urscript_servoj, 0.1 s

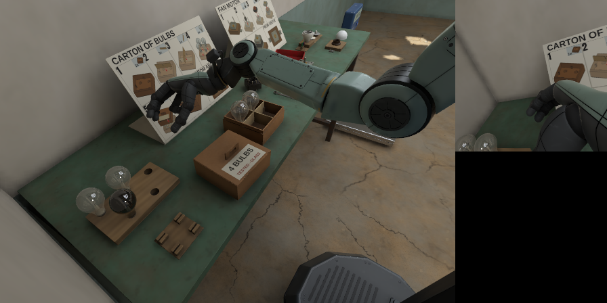R joints 8 17 75 55 -58 -1, 708 118 160, 5 81 -59, 100 -6 0, 70, tips 19 12 149, 31 100 150, 9 101 150, -13 48 79. Torso joints 785. Camera 246 413 546, 46 -54 -71, -80 -60 -6
servoj([0.1427, 0.2999, 1.3125, 0.9521, -1.0148, -0.0122])
rq_move(101)
set_thumb([0.019, 0.012, 0.149])
set_index([0.031, 0.100, 0.150])
set_middle([0.009, 0.101, 0.150])
set_ring([-0.013, 0.048, 0.079])
set_torso([0.785])

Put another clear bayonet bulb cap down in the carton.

servoj([0.0451, 0.3487, 1.2613, 0.9011, -0.9862, -0.0063])
set_thumb([0.019, 0.011, 0.149])
set_index([0.031, 0.099, 0.150])
